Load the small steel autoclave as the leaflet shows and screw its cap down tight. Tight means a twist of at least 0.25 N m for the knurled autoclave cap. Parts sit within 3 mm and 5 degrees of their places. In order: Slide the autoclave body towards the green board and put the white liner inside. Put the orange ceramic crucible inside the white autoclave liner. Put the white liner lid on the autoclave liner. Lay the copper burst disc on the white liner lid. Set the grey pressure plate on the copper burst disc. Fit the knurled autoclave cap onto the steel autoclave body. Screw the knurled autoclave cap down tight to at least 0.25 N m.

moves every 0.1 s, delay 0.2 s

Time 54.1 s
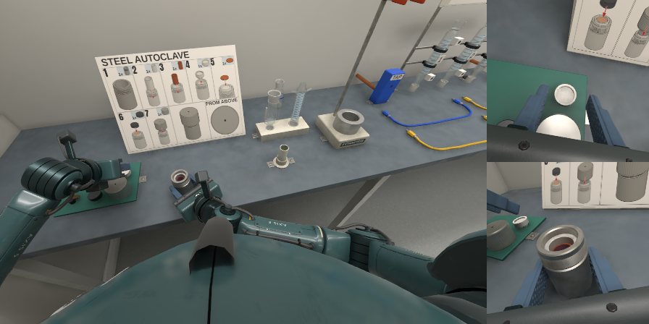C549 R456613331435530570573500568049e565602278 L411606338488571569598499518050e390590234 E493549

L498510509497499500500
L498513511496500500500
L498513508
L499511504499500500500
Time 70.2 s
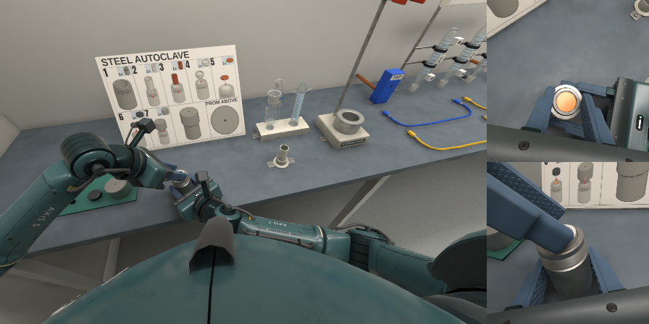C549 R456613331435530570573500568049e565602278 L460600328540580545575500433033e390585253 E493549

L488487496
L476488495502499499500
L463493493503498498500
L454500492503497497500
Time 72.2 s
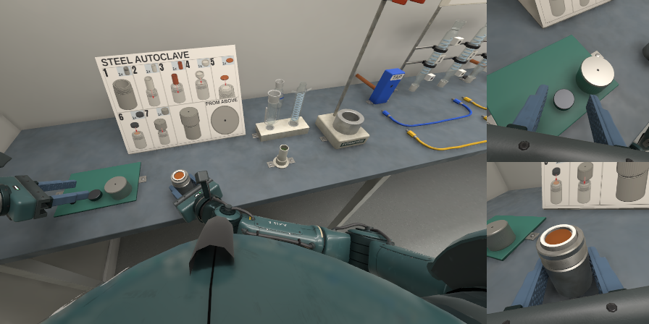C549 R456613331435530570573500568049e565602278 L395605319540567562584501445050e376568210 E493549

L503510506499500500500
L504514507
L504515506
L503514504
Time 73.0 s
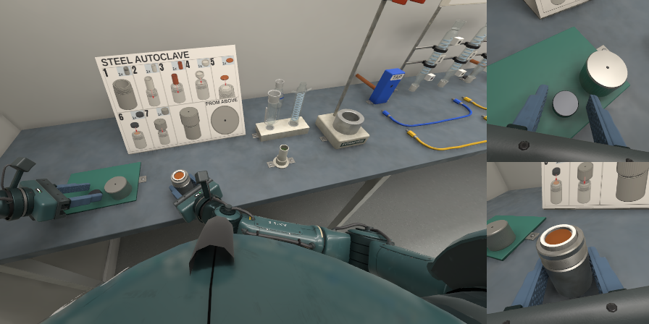C549 R456613331435530570573500568049e565602278 L397614323541568562584500445050e377571214 E493549

hold
hold
L500500499500500500477
hold
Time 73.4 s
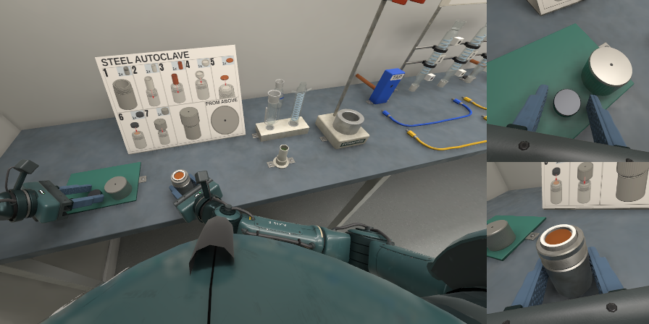C549 R456613331435530570573500568049e565602278 L397615323540567562584500445050e377571214 E493549

hold
hold
hold
hold
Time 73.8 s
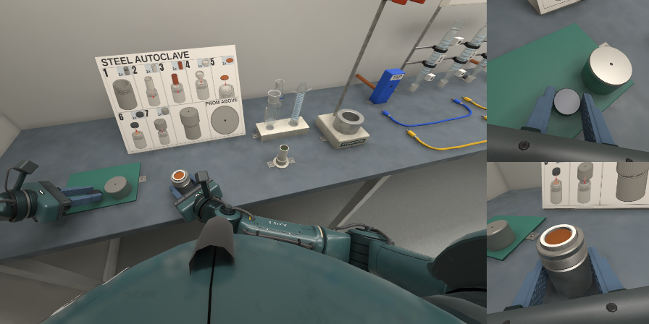C549 R456613331435530570573500568049e565602278 L397615322540568562584500445033e377571214 E493549

L500499500500500500492
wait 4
L501496500
L501490500
L504479500
L508470501500501500500
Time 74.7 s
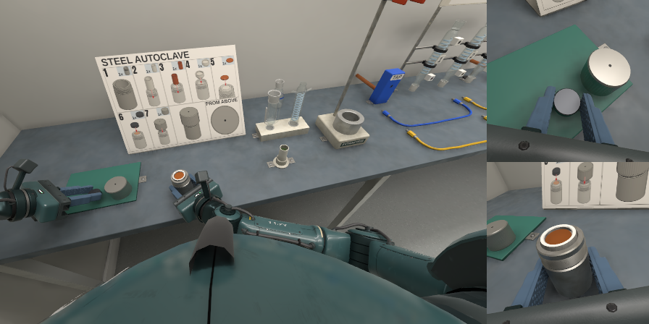C549 R456613331435530570573500568049e565602278 L397612322540568562584500445033e376570214 E493549

L520468502500502500500
L532471503500502500500
L542477505500502500500
L548482506500503499500
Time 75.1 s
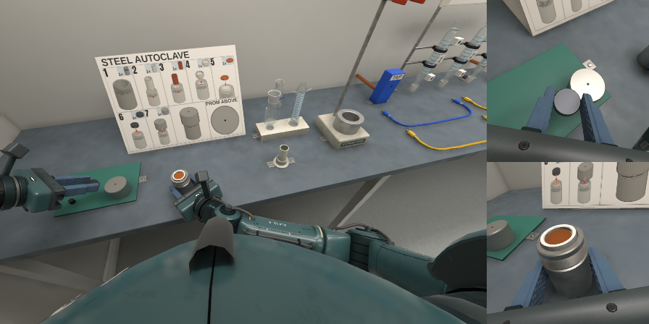C549 R456613331435530570573500568049e565602278 L408599324542568560582500443033e373564215 E493549

L551485506501503499500
L552487505501503499500e504514526
L553491505501504499500e511528529
L554495506500504500500
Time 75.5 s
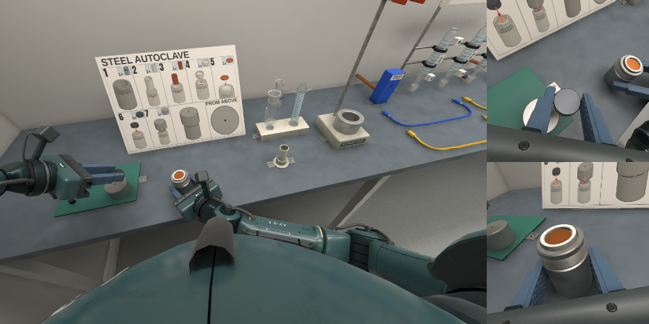C549 R456613331435530570573500568049e565602278 L427594326544568559580500440033e372564225 E493549

L552499506500504500500
L549501505500503499500
L541503504500502499500
L532505503501502500500
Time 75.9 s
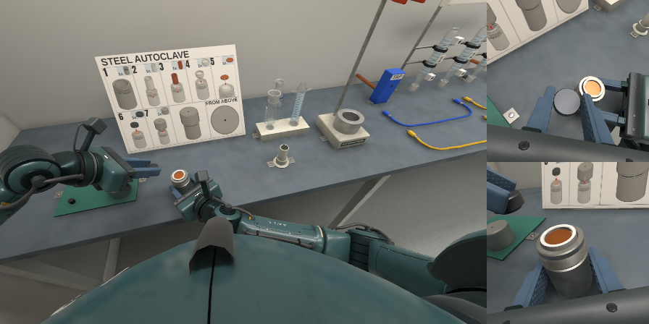C549 R456613331435530570573500568049e565602278 L450593328548568556576500435033e381579239 E493549

L520506502
L509507501
L503505500
L501503499
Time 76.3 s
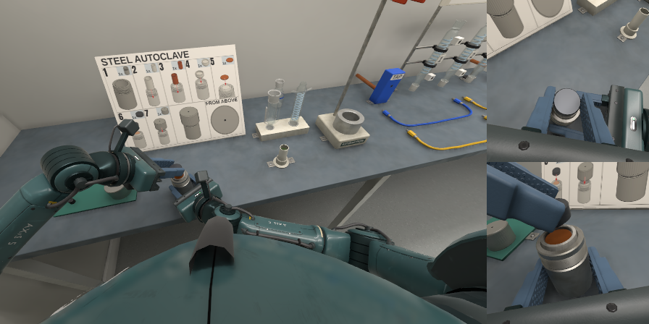C549 R456613331435530570573500568049e565602278 L459595329549567556575500434033e386584245 E493549

hold
hold
hold
L499501500
L499503499499500500500
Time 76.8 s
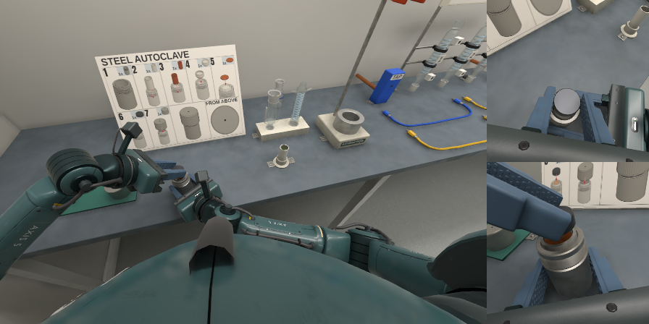C549 R456613331435530570573500568049e565602278 L460596329549567556575500434033e387585244 E493549

L499504499
L500505499
L500505499
hold
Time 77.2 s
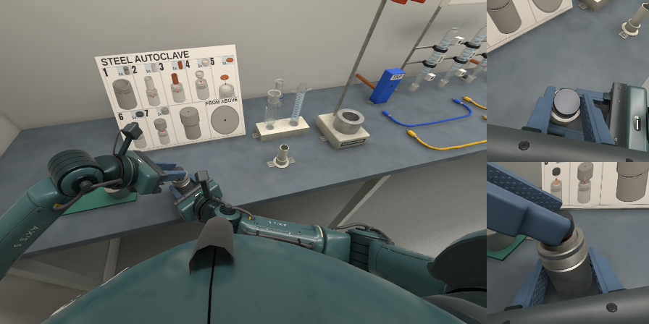C549 R456613331435530570573500568049e565602278 L459598329549568555575500434033e387585243 E493549

hold
L500500500
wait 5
L500500500500500500510
L500500500500500500508
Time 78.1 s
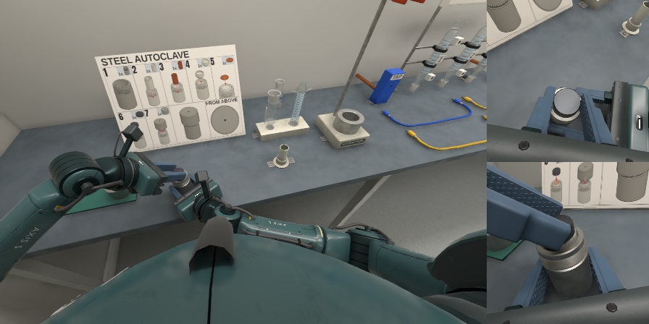C549 R456613331435530570573500568049e565602278 L459598329549568555575500434033e386585243 E493549

hold
hold
L500498499
L499496499
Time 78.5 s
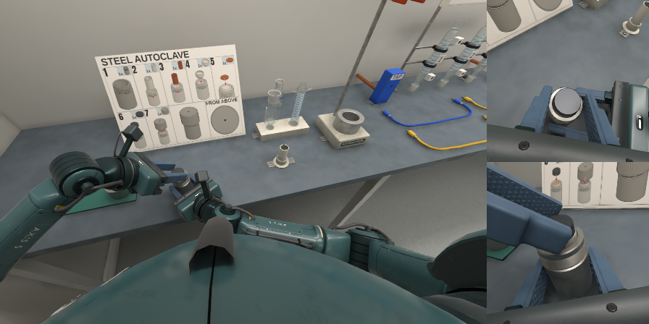C549 R456613331435530570573500568049e565602278 L459599329549568555575500434041e387585243 E493549

L497493498
L494489497499499500500
L487488496496496501533
L481490497493492502500
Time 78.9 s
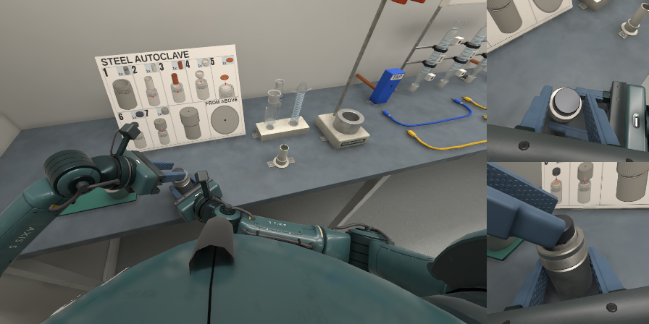C549 R456613331435530570573500568049e565602278 L458596328549568555575499434041e385583243 E493549

L478493499491490502500
L478498500490489502500
L478502500489487503500
L480503500488487503500
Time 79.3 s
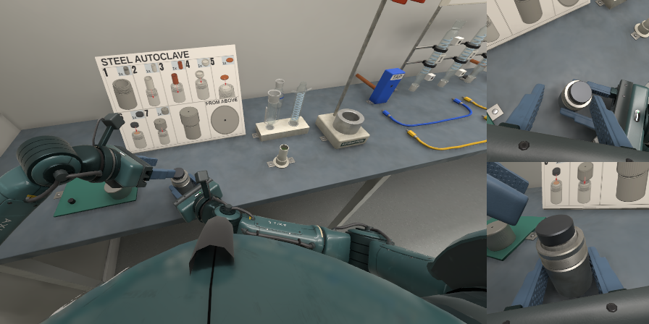C549 R456613331435530570573500568049e565602278 L448593327538577551585493448073e383580245 E493549

L481504500488487503500
L481505499488487503500
L482504499488487503500
L482504499488487503500
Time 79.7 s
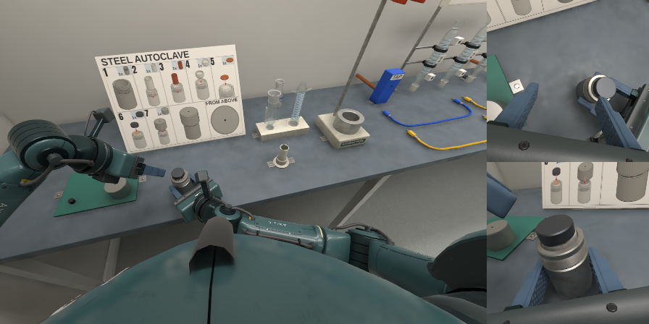C549 R456613331435530570573500568049e565602278 L439595327525587542594489467074e383578249 E493549

L481504499488487503500
L481504499489488503500
L482504499489488503500
L482503498488487503500e498489512
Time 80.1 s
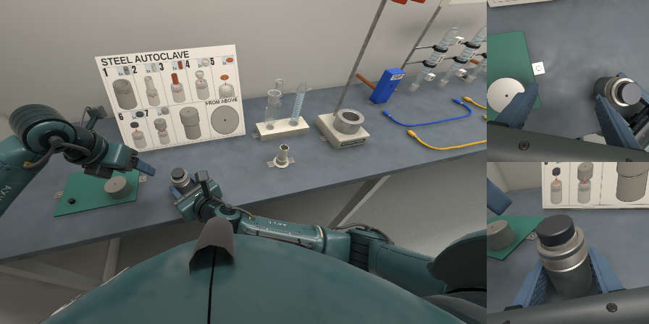C549 R456613331435530570573500568049e565602278 L431597327514594530599490487074e383576254 E493549

L482503498488487503500e494484511
L481503499488488503500e494483510
L481504499489488503500e496484509
L482504498489488503500e496485508
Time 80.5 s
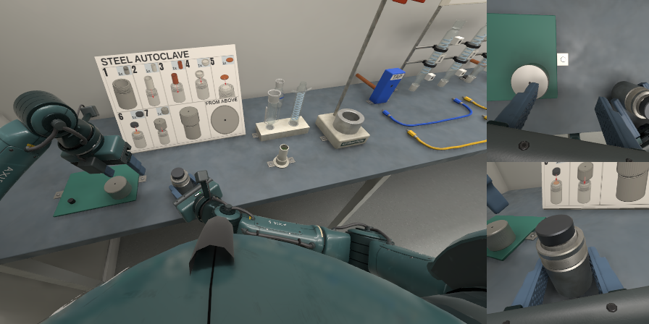C549 R456613331435530570573500568049e565602278 L423598326505599514600494507074e382571259 E493549

L481505498491490503500e495486505
L480507499493493502500e493486500
L483507499496495501500e494489498
L487505499498497501500
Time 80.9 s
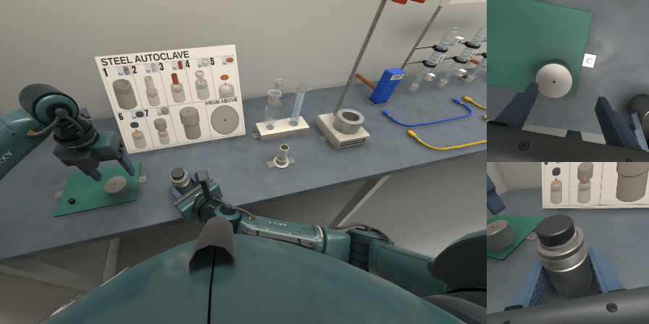C549 R456613331435530570573500568049e565602278 L416600326501600502598499520074e379564261 E493549

L493503500499499500500
hold
hold
hold
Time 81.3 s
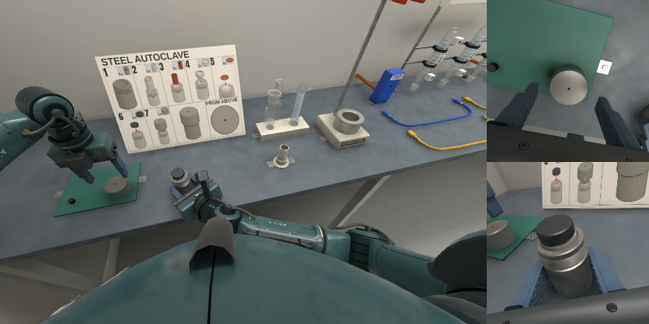C549 R456613331435530570573500568049e565602278 L412602326501600500597499523074e378563260 E493549

hold
L500504499
L501509499500500501500
L501514499
L502518499
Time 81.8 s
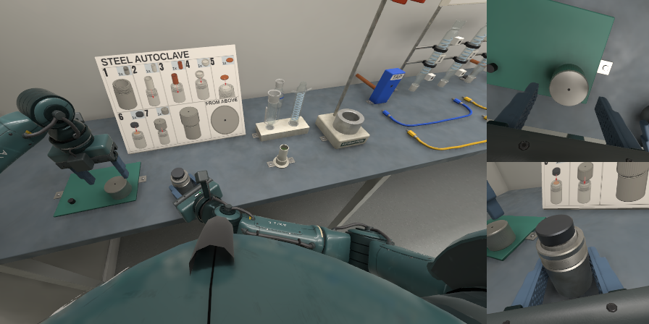C549 R456613331435530570573500568049e565602278 L413605326500600500597500523074e379564260 E493549

L501518499
L501515499
L500511499
L500508500
